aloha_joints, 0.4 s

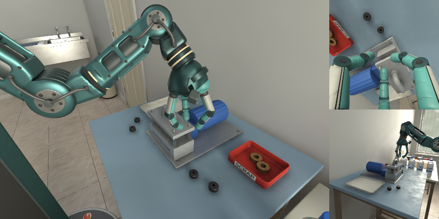R joints -36 30 92 -27 -92 -143, 506 251 168, 0 0 -100, -99 16 0, 35, tips 0 -31 152, 20 12 152, -21 12 151. Torso joints 781. Base. Camera 590 -107 435, -32 79 -52, 94 34 -6
[-0.635, 0.528, 1.607, -0.479, -1.599, -2.492, 0.24, 0.000, -0.031, 0.152, 0.020, 0.012, 0.152, -0.021, 0.012, 0.151, 0.781, 0.000, 0.000, 0.000]

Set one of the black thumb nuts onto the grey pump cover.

[-0.556, 0.509, 1.574, -0.440, -1.520, -2.529, 0.25, 0.000, -0.027, 0.152, 0.023, 0.014, 0.152, -0.023, 0.013, 0.152, 0.781, 0.000, 0.000, 0.000]
